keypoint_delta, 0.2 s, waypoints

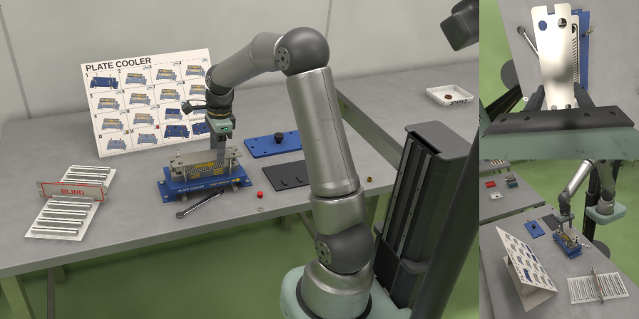R -53 734 1088, -5 100 -4, -32 2 95, 57. Camera 856, 1 57 82, 100 -2 0

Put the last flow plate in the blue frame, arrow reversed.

R500506500496499510503499491
